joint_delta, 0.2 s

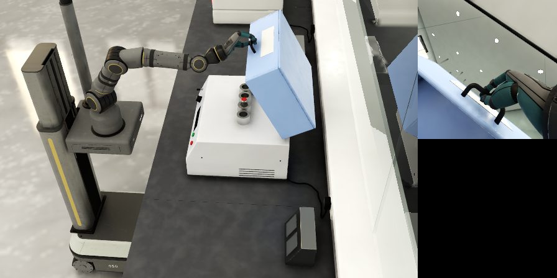R joints 33 25 34 75 137 33 -149, 695 4 508, 93 27 -25, 24 7 97, 0, tips 13 38 103, 18 43 104, 3 36 102. Torso joints 506. Camera 750 -1607 1489, -11 73 -67, 99 11 -5

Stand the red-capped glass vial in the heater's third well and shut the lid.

R574365492696504591556500t503521488i498484492m501497498
